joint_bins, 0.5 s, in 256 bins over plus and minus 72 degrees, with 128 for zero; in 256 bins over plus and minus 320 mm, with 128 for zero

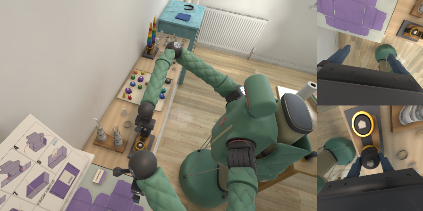R joints 111 14 -99 106 -71 81 1, 626 160 135, -1 0 -100, 100 -5 -1, 51. L joints 141 79 -107 113 113 -116 38, 544 524 349, 0 0 -100, 0 -100 0, 110. Torso joints 458. Base. Camera 502 732 1102, 7 -63 -77, -97 -23 10

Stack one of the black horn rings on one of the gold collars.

126 128 126 129 126 126 129 95 128 128 128 128 128 128 128 255 128 128 128 128
